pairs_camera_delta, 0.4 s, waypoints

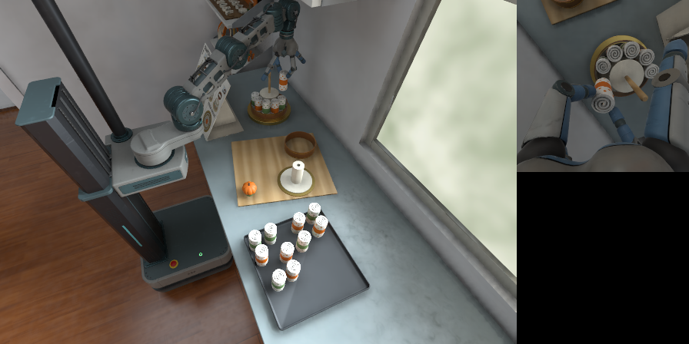R 120 -468 1197, 2 62 78, -60 -62 51, 39, tips 0 -29 158, 120 0 142, 0 29 158, -120 0 142. Base. Camera 1683, -2 -63 -78

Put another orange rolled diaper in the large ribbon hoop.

position x=+5 y=+0 z=+5 grip=-4 thumb thumb_x=+0 thumb_y=+2 thumb_z=+0 index index_x=+0 index_y=+0 index_z=+0 middle middle_x=+0 middle_y=-2 middle_z=+0 ring ring_x=+0 ring_y=+0 ring_z=+0 | base forward=+1 left=+0 turn_left=+0.0
